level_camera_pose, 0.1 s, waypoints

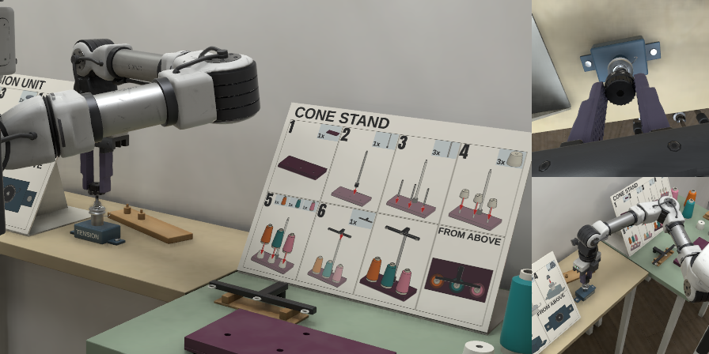R -288 378 1534, 0 100 1, 86 0 -51, 28. Camera 479, 1 23 97, 100 -4 0
R428594634500600501586500449028

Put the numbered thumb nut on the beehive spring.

R428597634500600500586500449017
